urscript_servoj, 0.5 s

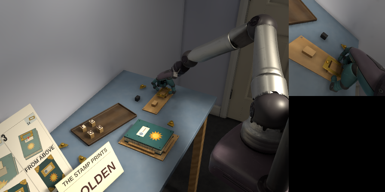R joints 52 70 44 81 -34 17 -28, 640 -164 19, -1 0 -100, 95 32 0, 34, tips 15 13 110, 16 80 111, 6 43 74, -10 40 66, -22 39 60. Torso joints 708. Base. Camera -198 748 887, 59 -55 -58, -68 -73 0
servoj([0.9001, 1.2212, 0.7678, 1.4165, -0.6001, 0.2913, -0.4952])
rq_move(166)
set_thumb([0.015, 0.013, 0.110])
set_index([0.016, 0.080, 0.111])
set_middle([0.006, 0.043, 0.074])
set_ring([-0.010, 0.040, 0.066])
set_little([-0.022, 0.039, 0.060])
set_torso([0.708])
set_base([0.000, 0.000, 0.0000])

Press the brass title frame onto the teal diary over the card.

servoj([0.9010, 1.2279, 0.7676, 1.4160, -0.6026, 0.2871, -0.5004])
rq_move(185)
set_thumb([0.016, 0.018, 0.107])
set_index([0.017, 0.075, 0.108])
set_little([-0.021, 0.039, 0.060])
